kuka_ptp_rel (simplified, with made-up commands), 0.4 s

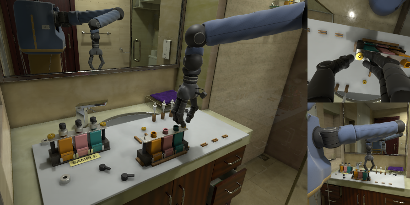R joints 110 60 -120 113 -75 4 54, 670 -424 956, 0 0 -100, 5 100 0, 25, tips 0 -24 177, 15 23 178, -15 23 178. Torso joints 733. Base. Camera 192 242 1348, 67 -65 -37, -68 -73 6

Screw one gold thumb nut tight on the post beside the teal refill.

PTP_REL {A1 1.48, A2 -0.67, A3 -1.87, A4 -0.18, A5 0.81, A6 0.70, A7 -40.76}
SET_torso({t1 -2.0})
